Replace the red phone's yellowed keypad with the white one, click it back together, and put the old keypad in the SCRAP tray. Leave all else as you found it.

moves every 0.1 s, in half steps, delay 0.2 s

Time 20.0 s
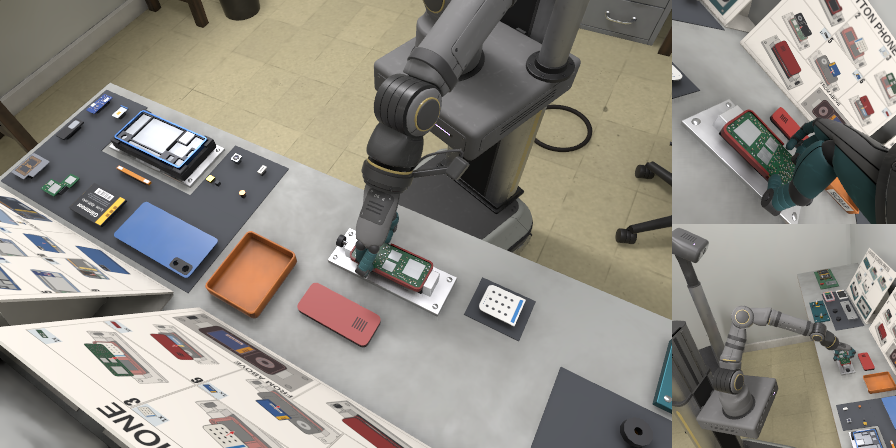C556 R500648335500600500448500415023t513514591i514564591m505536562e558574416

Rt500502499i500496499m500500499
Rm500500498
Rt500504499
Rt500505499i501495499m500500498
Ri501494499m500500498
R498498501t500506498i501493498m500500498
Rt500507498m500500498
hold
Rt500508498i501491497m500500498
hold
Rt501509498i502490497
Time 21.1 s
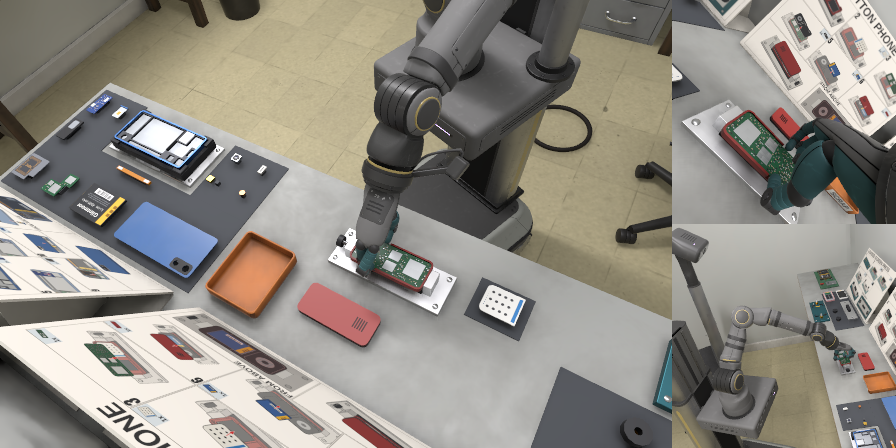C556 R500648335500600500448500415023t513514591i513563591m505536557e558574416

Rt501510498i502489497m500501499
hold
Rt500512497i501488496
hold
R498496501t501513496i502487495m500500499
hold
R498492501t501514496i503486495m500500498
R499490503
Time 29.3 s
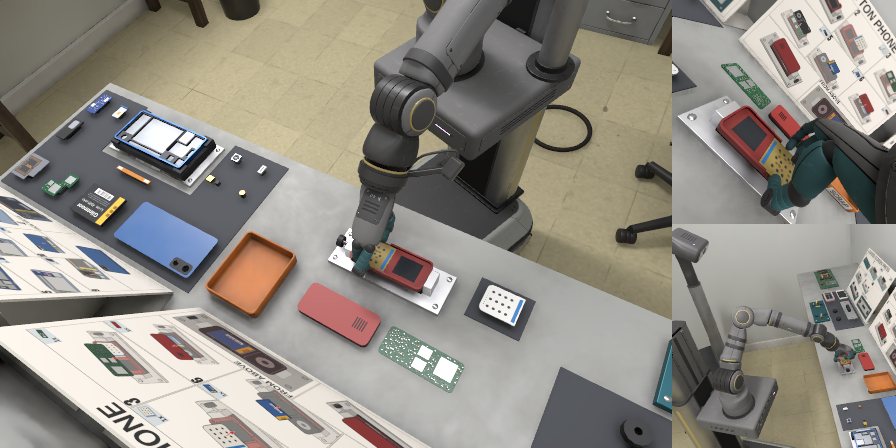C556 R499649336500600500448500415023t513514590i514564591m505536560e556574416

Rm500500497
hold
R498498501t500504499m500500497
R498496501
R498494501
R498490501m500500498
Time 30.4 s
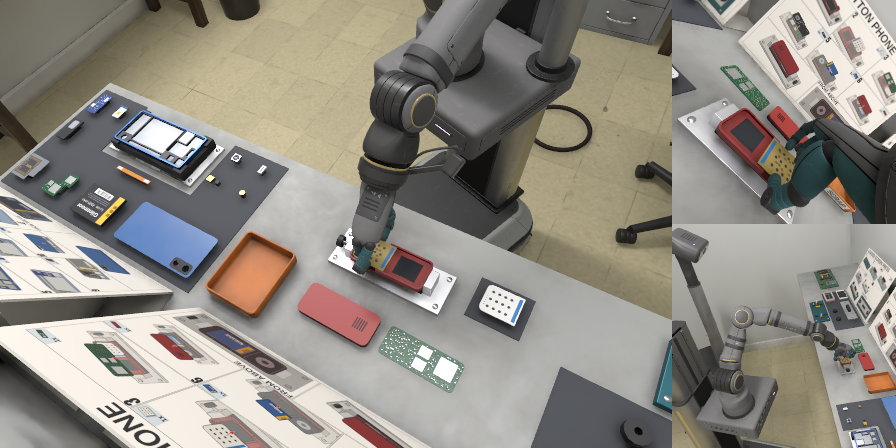C556 R499646335500600500448500415023t514514591i514564591m505537553e557573417

R498480501
R498484501
hold
hold
hold
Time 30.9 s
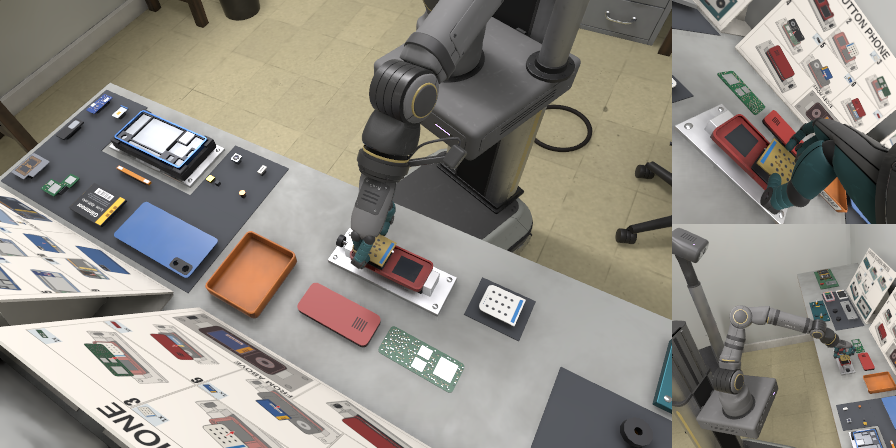C556 R499643335500600500448500415024t514514591i513564591m505537553e557573417

hold
R494490507
R483482513
R462478529
R437482549
R414492567
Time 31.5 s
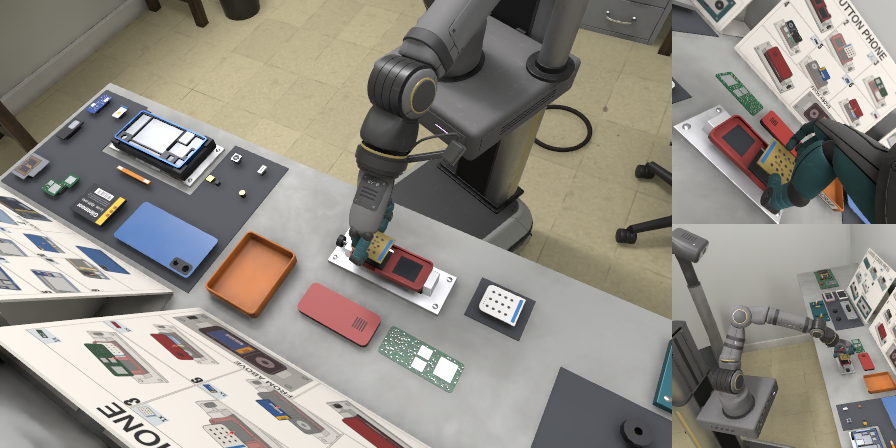C556 R496641337500600500448500415024t514514591i513564591m505537553e557572418

R402504575
R405524572
R419544563
R441558548
R461564532
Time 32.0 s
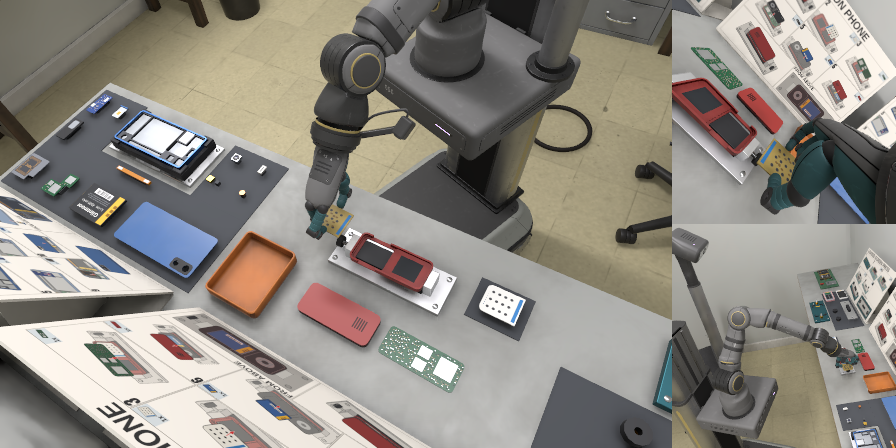C556 R480644350500600500448500415024t514514591i513564591m505537553e547568422

R479560519
R489550511
R495538504
R497526503t500503500i501496499
R498516501t500501500i500499500
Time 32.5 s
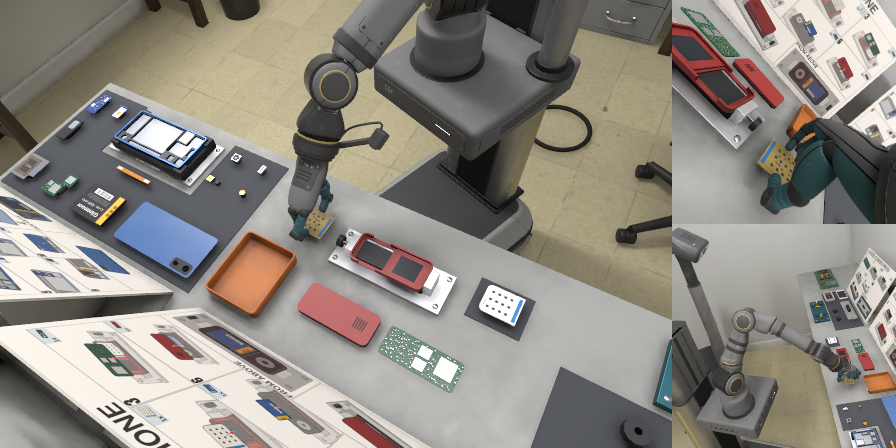C556 R477653353500600500448500415024t514514591i513564591m505537553e541569419

Rt500499500i500501500
Rt499498500
Rt500497500i500503500
Rt499497500i499503500
Rt500497500i499504500m500499504
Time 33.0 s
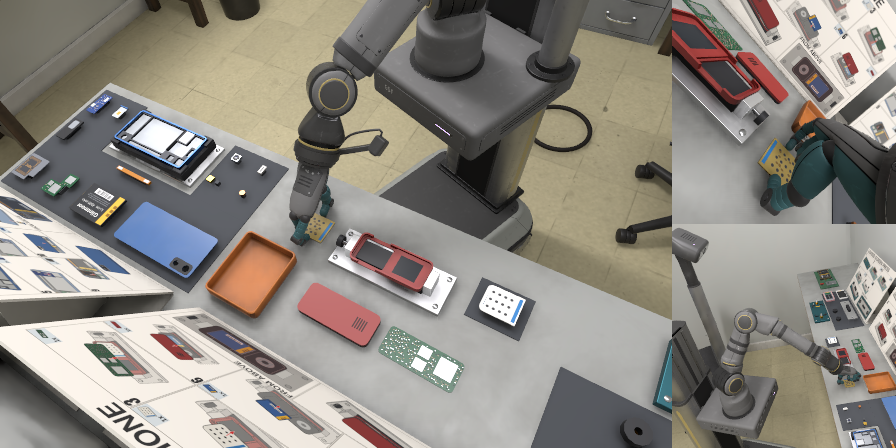C556 R477655353500600500448500415026t513513591i513565591m505537553e541569419

R498498501m500499506
Ri500502500m500499507
Rm500500505
Rm500500504
hold
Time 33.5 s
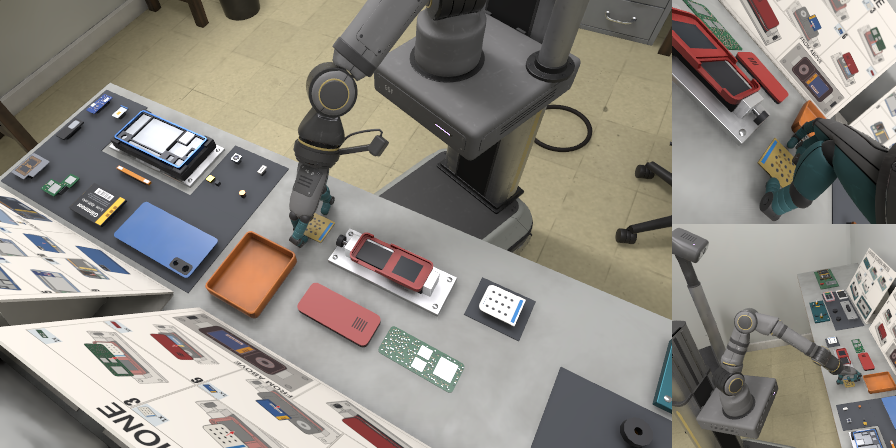C556 R476655353500600500448500415030t513510591i513569591m505536560e541569419

hold
R498488501
R502474499499500498500
R512450493499500496500
R530430482495500493500
R558426467495500491500
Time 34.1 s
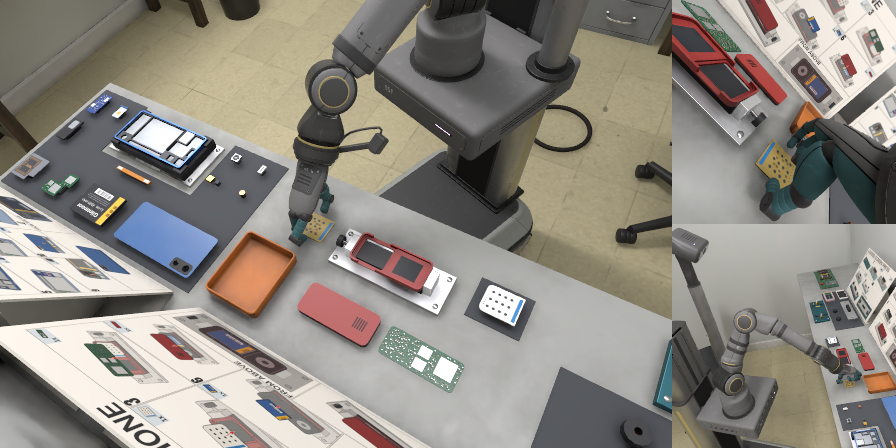C556 R477652352501600500448500415030t513510591i513569591m505536562e542569420

R586434451494500489500
R611450437494500489500
R623466428494500489500
R630482425493500488500
R632490425492500486500
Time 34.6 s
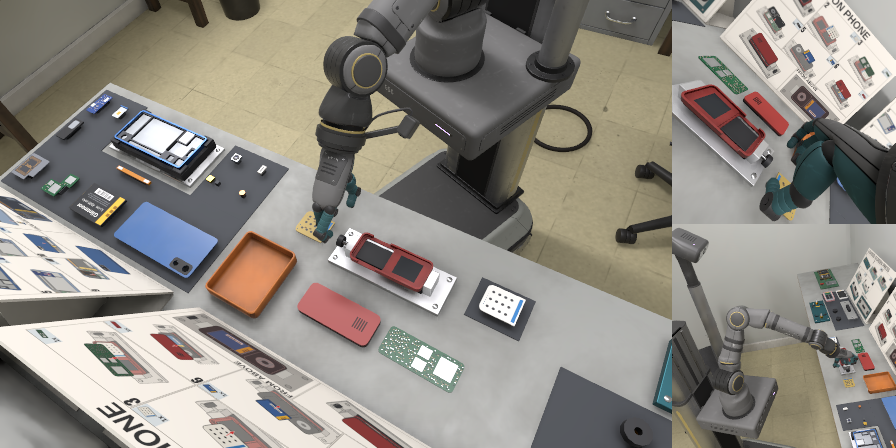C556 R492641343506600496448500415030t513510591i513569591m505536562e550567423

R632496425491500486500
R632498425491500486500
R630500425491500486500
R626500427492498486500
R617502435492498486500
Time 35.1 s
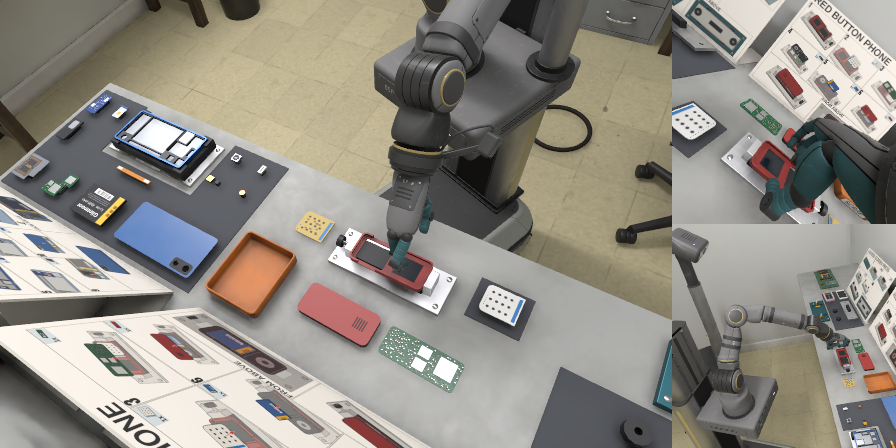C556 R517640329514599491448500415030t513510591i513569591m505536562e561571421

R604504442492500486500
R583512454491500488500
R565520463491500488500
R542526476492500490500
R522524485495500491500
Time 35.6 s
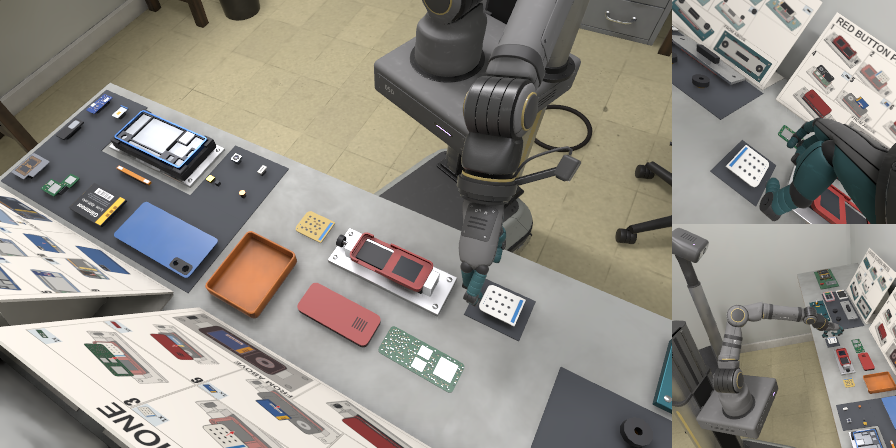C556 R537641318523597487448500415030t513510591i513569591m505536562e567576418

R511518494495500493500
hold
hold
hold
hold
